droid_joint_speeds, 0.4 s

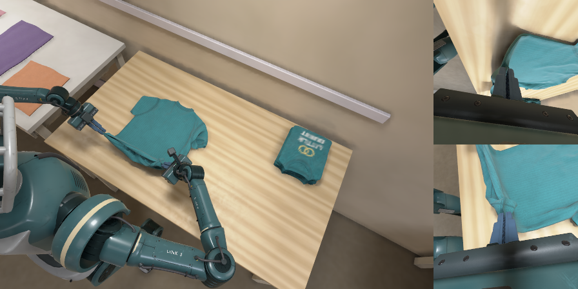R joints 35 70 -58 121 -78 46 -54, 360 -158 913, 9 73 -68, 99 -11 1, 2. L joints 66 70 -84 126 -88 53 136, 357 167 924, 6 -54 -84, 100 -2 8, 3. Torso joints 424. Base. Camera 109 -500 1844, 42 20 -89, 48 -88 3

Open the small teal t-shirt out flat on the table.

[-0.24, 0.03, -0.18, 0.08, -0.25, -0.13, -0.17, 1.00, -0.17, 0.03, -0.30, 0.05, -0.12, -0.19, 0.03, 0.95, 0.000, 0.000, 0.000, 0.000]
